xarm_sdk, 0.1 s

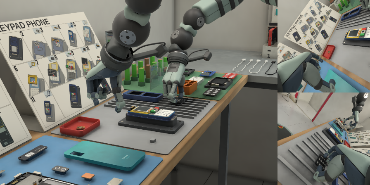R 451 -122 9, -8 1 -100, 1 100 1, 18, tips 14 17 91, 14 59 92, 6 37 62, -8 34 55. L 477 236 98, 0 1 -100, -94 34 0, 40, tips 13 -3 97, 13 -76 98, 5 -36 62, -8 -34 55. Base. Camera 62 909 354, 43 -86 -28, -90 -44 -2
right.set_servo_cartesian([450.8, -122.5, 8.6, 179.4, -4.7, 179.4])
right.set_gripper_position(191)
right.move_thumb(13.7, 17.2, 90.8)
right.move_index(14.0, 59.2, 91.7)
right.move_middle(5.5, 36.6, 61.8)
right.move_ring(-8.4, 33.7, 55.0)
left.set_servo_cartesian([477.5, 236.3, 98.3, 179.9, 0.3, -109.9])
left.set_gripper_position(426)
left.move_thumb(12.9, -3.1, 97.4)
left.move_index(12.5, -75.6, 98.5)
left.move_middle(5.4, -36.5, 62.0)
left.move_ring(-8.4, -34.1, 55.3)
base.move(0.0, 0.0, 0.0)

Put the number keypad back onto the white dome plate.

right.set_servo_cartesian([450.8, -122.6, 8.1, 179.4, -4.7, 179.4])
right.set_gripper_position(30)
right.move_thumb(13.7, 20.9, 89.7)
right.move_index(14.2, 56.8, 90.3)
right.move_middle(5.5, 36.6, 59.0)
right.move_ring(-8.4, 33.7, 52.0)
left.set_servo_cartesian([477.6, 236.0, 98.3, 179.8, 0.3, -109.9])
left.move_thumb(12.6, -3.2, 97.1)
left.move_index(12.7, -75.4, 97.9)
left.move_middle(5.4, -36.5, 62.1)
left.move_ring(-8.4, -34.0, 55.4)
